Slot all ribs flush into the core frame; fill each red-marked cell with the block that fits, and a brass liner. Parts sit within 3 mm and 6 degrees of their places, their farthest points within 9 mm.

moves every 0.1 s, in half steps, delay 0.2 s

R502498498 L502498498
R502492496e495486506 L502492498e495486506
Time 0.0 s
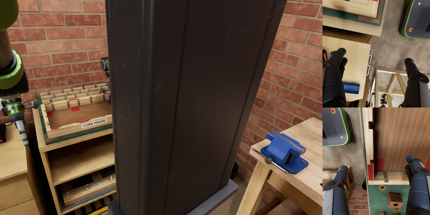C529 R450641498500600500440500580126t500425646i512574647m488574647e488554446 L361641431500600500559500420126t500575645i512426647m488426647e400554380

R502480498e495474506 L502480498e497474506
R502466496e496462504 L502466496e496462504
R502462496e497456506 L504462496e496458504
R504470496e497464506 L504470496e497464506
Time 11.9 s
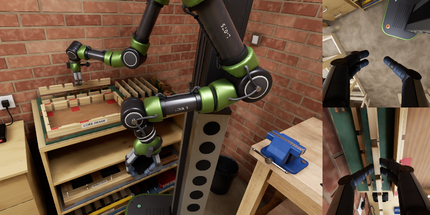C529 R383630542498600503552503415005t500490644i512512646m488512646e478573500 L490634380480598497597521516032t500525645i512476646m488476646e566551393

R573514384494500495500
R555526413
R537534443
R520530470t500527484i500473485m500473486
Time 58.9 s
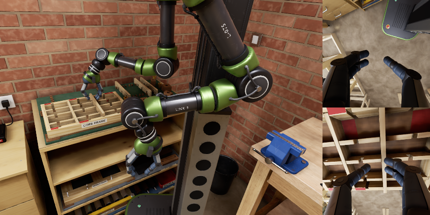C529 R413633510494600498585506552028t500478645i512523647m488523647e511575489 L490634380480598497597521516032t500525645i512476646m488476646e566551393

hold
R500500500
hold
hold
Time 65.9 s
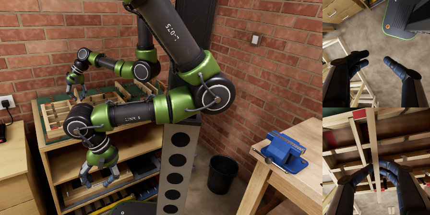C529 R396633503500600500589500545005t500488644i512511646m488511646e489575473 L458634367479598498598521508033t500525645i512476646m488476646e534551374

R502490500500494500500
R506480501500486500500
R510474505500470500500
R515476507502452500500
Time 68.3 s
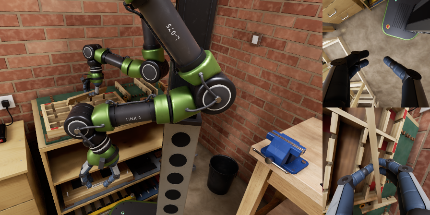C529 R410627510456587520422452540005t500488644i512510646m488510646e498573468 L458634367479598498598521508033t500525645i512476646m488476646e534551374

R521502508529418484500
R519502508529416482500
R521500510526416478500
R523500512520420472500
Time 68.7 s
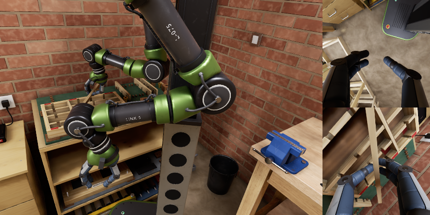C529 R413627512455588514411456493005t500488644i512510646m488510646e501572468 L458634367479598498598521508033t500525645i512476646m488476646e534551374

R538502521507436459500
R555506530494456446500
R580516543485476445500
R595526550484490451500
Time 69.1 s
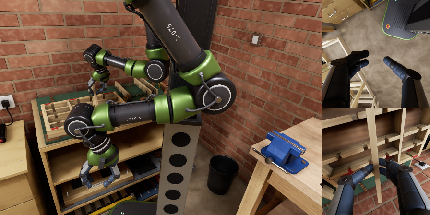C529 R419628514470595504416476451005t500488644i512510646m488510646e499573469 L458634367479598498598521508033t500525645i512476646m488476646e534551374

R584538541487496467500
R558544527492500481500
R533536513495500490500
R514520505
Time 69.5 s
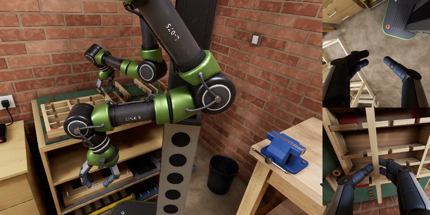C529 R431632521491599496415490448005t500488644i512510646m488510646e494574467 L458634367479598498598521508033t500525645i512476646m488476646e534551374

hold
hold
hold
hold
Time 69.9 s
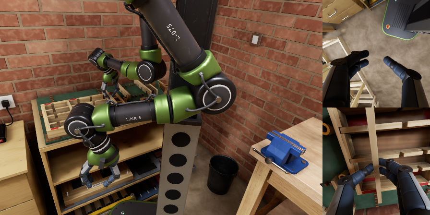C529 R434636522493600495415492448005t500488644i512510646m488510646e494574467 L458634367479598498598521508033t500525645i512476646m488476646e534551374

hold
R500500500502500502500
R500502502t500528485i500472484m500473485
R502506502
R502508500
R502512500
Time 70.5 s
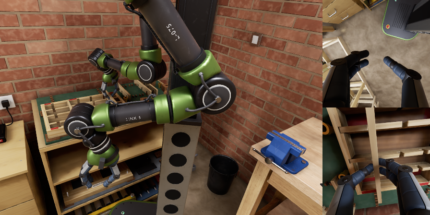C529 R434636522493600495415491448005t500488644i512510646m488510646e494574467 L458634367479598498598521508033t500525645i512476646m488476646e534551374

R500514500
R500518500
R500520500
R500526498
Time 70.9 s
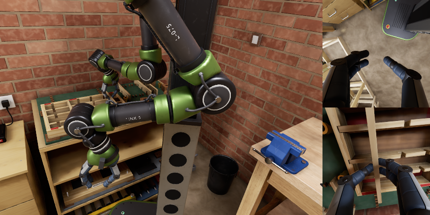C529 R434638522493600495415491448005t500488644i512510646m488510646e494574467 L458634367479598498598521508033t500525645i512476646m488476646e534551374

R500528500
R498522500
R498518502
R498514502500500500500
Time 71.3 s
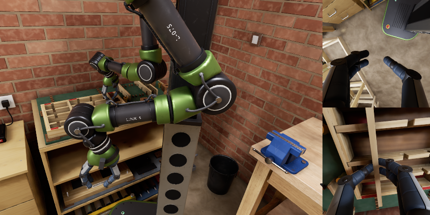C529 R435641522493600496415491448005t500488644i512510646m488510646e494574467 L458634366479598498598521508033t500525645i512476646m488476646e534551374

hold
hold
hold
hold
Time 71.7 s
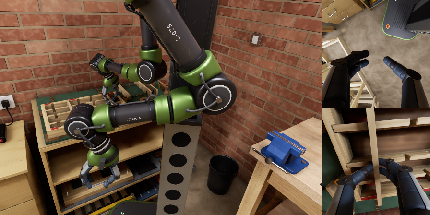C529 R435643522492600496415492448005t500488644i512510646m488510646e494574467 L458634367479598498598521508033t500525645i512476646m488476646e534551374

Rt500515494i500485493m500486494
R498502502t500501500i500499500m500499500
R498488502t500498500i500501500m500501500
R498474502t500497500i500502500m500502500
R500466502502500496500t500497499i500503499m500503499
R506466503505500492500t500495500i500507500m500506500
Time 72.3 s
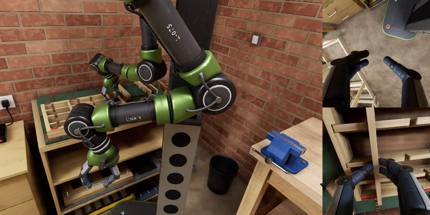C529 R434640522493600496415492448011t500485645i512513647m488513646e494574467 L458634367479598498598521508033t500525645i512476646m488476646e534551374

R515476507509500485500i500506500m500506500
R521488510512500479500t500497501
R519498510510500481500
R513506507509500485500
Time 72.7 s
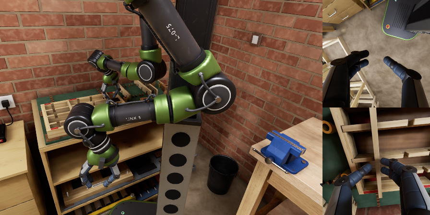C529 R437637524501600501415501448021t500480645i512519647m488518646e494574468 L458634367479598498598521508033t500525645i512476646m488476646e534551374

R506518503
R504530502
R504538500
R504546500m500501501
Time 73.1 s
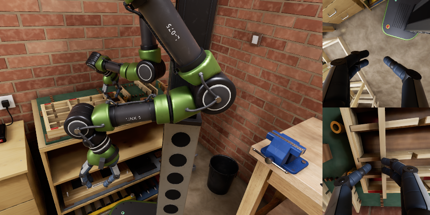C529 R438639524505600504415506448021t500480645i512518646m488518646e493574469 L458634367479598498598521508033t500525645i512476646m488476646e534551374

R504548500
R506548500i500503501
R506538500i500503502m500502502
R506528500
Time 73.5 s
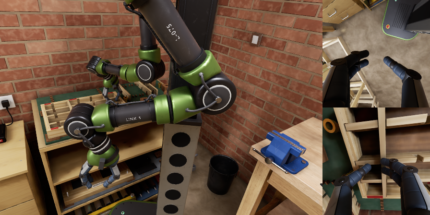C529 R438644524505600504415506448020t500480645i512517645m488517645e493574469 L458634366479598498598521508033t500525645i512476646m488476646e534551374

R506514500i500505503m500504503
R504502502
R504498502i500506504m500505504
Ri500506503
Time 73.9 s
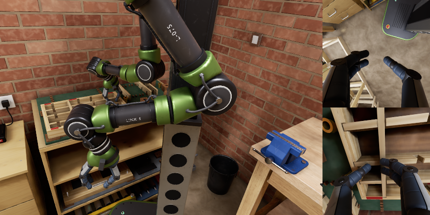C529 R438644524504600504415506448020t500480645i512517645m488517645e493574469 L458635366479598498598521508033t500525645i512476646m488476646e534551374

Ri500506503m500504503
hold
R500504498m500503501
hold
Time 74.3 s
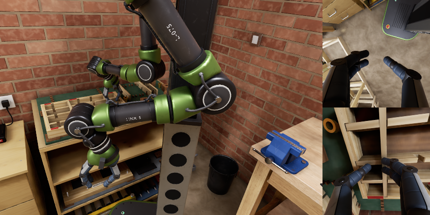C529 R439643525505600504415506448022t500480645i512520648m488519648e493574469 L458634367479598498598521508033t500525645i512476646m488476646e534551374

R502494504500502498500t500493500i500512500m500511500
R509476515500506500500t500491500i500514500m500514500
R521464534502520506500i500514499m500513499
R535462557509538515500i500502499m500502499
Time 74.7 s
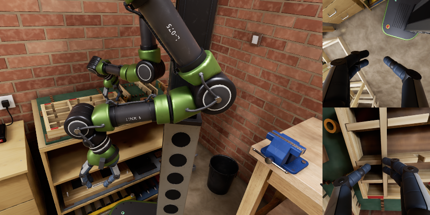C529 R439642525506600504415507448035t500475645i512528648m488527648e493574469 L458634367479598498598521508033t500525645i512476646m488476646e534551374

R544472573514558523500t500499500i500496499m500497499
R547482576516572529500
R546492574516580529500
R544496573516584529500
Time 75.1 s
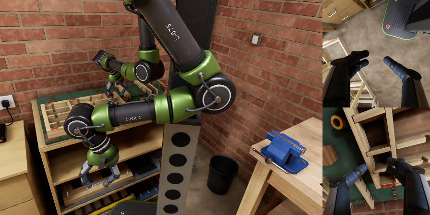C529 R445637537495599510402497478040t500471645i512529647m488529647e491574466 L458634367479598498598521508033t500525645i512476646m488476646e534551374

R542498571514584527500m500499500
R542500571512586527500
R542500571510586527500
R542500573508586527500
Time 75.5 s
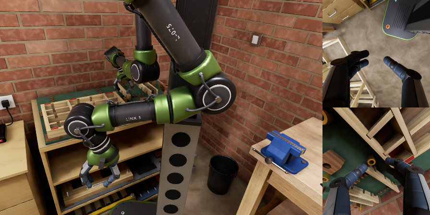C529 R452637549487597522405481524040t500471645i512528647m488528647e486575465 L458634367479598498598521508033t500525645i512476646m488476646e534551374

R544500573506586528500
R542498575504586526500
R544500575502586526500
R543500577500586526500
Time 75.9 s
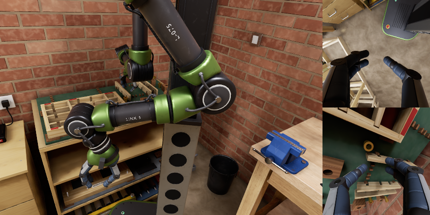C529 R458637559485594531426468560040t500471645i512528647m488528647e480575471 L458634367479598498598521508033t500525645i512476646m488476646e534551374

R542500575498586526500
R542498575500586528500
R542498575500586528500
R542498575500586528500
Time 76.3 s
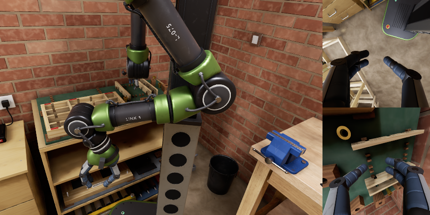C529 R466637574488592539474460588040t500471645i512528647m488528647e478576481 L458634367479598498598521508033t500525645i512476646m488476646e534551374

R542498575498586528500
R542498575496586526500
R542498575492584525500
R540498575486584525500
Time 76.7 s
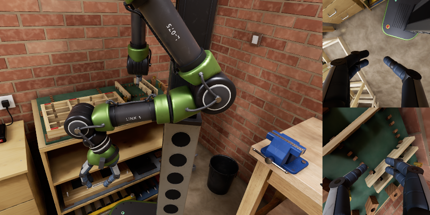C529 R473637586494591542524461589040t500471645i512528647m488528647e478575491 L458634367479598498598521508033t500525645i512476646m488476646e534551374

R540498573480584524500
R540500573472582520500
R543502577465578517500
R545508585461568513500
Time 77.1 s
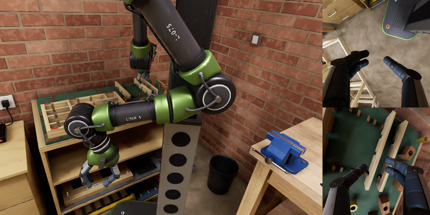C529 R479637598500595532566476571039t500471645i512528647m488528647e481572505 L458634367479598498598521508033t500525645i512476646m488476646e534551374

R541518577465554509500
R531530558478534504500
R519534533
R509524511498506500500
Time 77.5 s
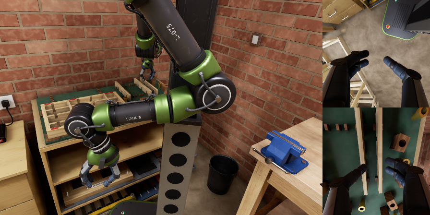C529 R485640609502599515584490554039t500471645i512528647m488528647e486562527 L458634367479598498598521508033t500525645i512476646m488476646e534551374

hold
hold
R500500496500500500500
R500500498
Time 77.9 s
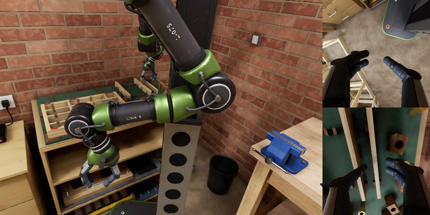C529 R486643611502599514585491551039t500471645i512528647m488528647e487559531 L458634367479598498598521508033t500525645i512476646m488476646e534551374

hold
hold
hold
hold
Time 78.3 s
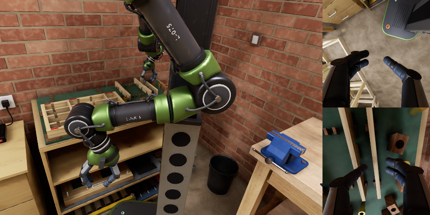C529 R486643611502599514585491551039t500471645i512528647m488528647e487559531 L458634367479598498598521508033t500525645i512476646m488476646e534551374

R498496496
R498496496
R498496496
hold
hold
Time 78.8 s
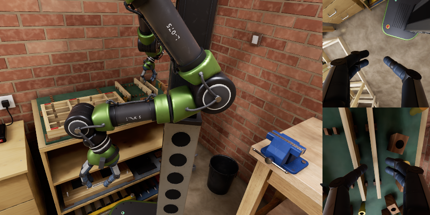C529 R486643611502599514585491551039t500471645i512528647m488528647e487559531 L458634367479598498598521508033t500525645i512476646m488476646e534551374

hold
R498510498t500505500i500495500m500494500
R498522498
R500530498t500505500i500495500m500494500
R500532498t500505500i500495500m500494500
R500526500t500505500i500495500m500494500
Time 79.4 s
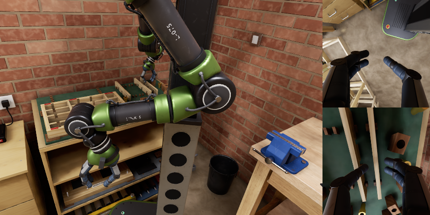C529 R486645610502599514585491551031t500475645i512524647m488523647e487558532 L458634367479598498598521508033t500525645i512476646m488476646e534551374

R500520498t500505500i500495500m500494500
R500512498t500505500i500495500m500494500
Rt500505500i500495500m500494500
Rt500505500i500495500m500494500
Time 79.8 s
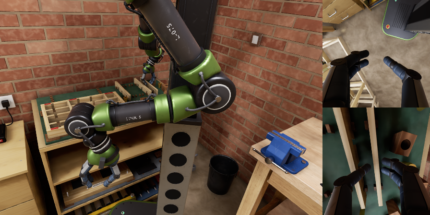C529 R486650611502599514585491551020t500481645i512519647m488517647e487556535 L458634367479598498598521508033t500525645i512476646m488476646e534551374

Rt500505500i500494500m500494500
Rt500505500i500494500m500497500
Rt500499500i500494500m500499499
Rt500506497i500495498m500493497
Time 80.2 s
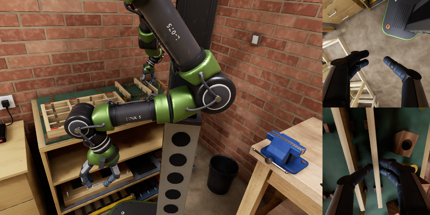C529 R486650611502599514585491551010t500486646i512513647m488512648e487556535 L458634367479598498598521508033t500525645i512476646m488476646e534551374

Rt500519490i500486493m500483492
Rt500530482i500478488m500475487
R498496498t500533480i500475487m500473486
R498482498t500531481m500473486
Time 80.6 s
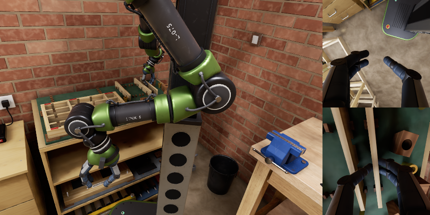C529 R486650611502599514585491551006t500487645i512511646m488510647e487556535 L458634367479598498598521508033t500525645i512476646m488476646e534551374

R498464496i500475487
R493432491t500530482
R482408477
R459400447
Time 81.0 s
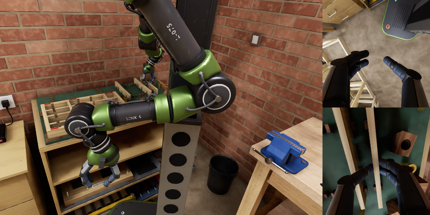C529 R486647611502599514585491551005t500488644i512511646m488510647e487558532 L458634367479598498598521508033t500525645i512476646m488476646e534551374

R437410415
R414438387
R403464372500500498500
R396484364
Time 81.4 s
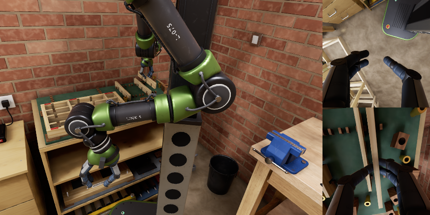C529 R478632600502599514585491551005t500488644i512511646m488510647e482568516 L458634367479598498598521508033t500525645i512476646m488476646e534551374

R394494362
R396498362502500500500
R396500362
R396498362502500500500
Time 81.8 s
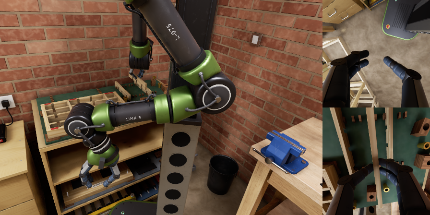C529 R463630581503599514585490551005t500488644i512511646m488510647e477575493 L458634367479598498598521508033t500525645i512476646m488476646e534551374

R396498364
R396498364500500500500
R398498364
R398500364500500500500
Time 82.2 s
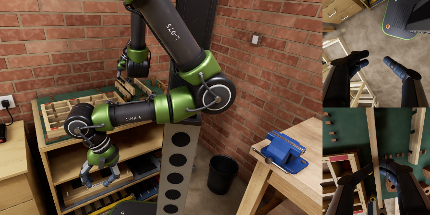C529 R444630557504599516585488551005t500488644i512511646m488510647e479576474 L458634367479598498598521508033t500525645i512476646m488476646e534551374

R398500364500500500500i500475486
R396500364
R396500364500500500500
R396500366
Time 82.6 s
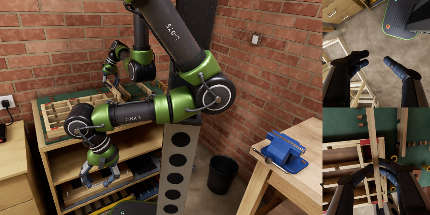C529 R428630535506599516585487551005t500488644i512511646m488510647e487574464 L458634367479598498598521508033t500525645i512476646m488476646e534551374

R396502366500500500500
R399506370
R406512379
R426526406
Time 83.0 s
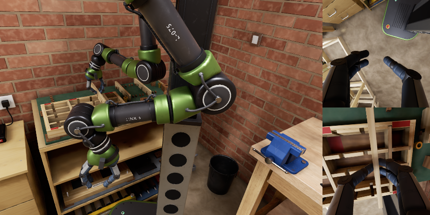C529 R411630514507598517585486551005t500488644i512511646m488510647e495574467 L458634367479598498598521508033t500525645i512476646m488476646e534551374

R450536436
R473530466
R489518487
hold
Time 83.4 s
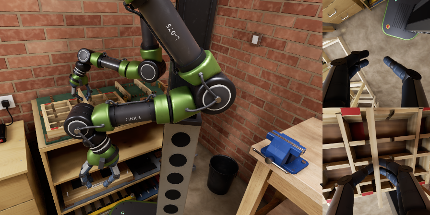C529 R402635501506598516585486551005t500488644i512510646m488510647e494574472 L458634367479598498598521508033t500525645i512476646m488476646e534551374

hold
R500500500
hold
hold
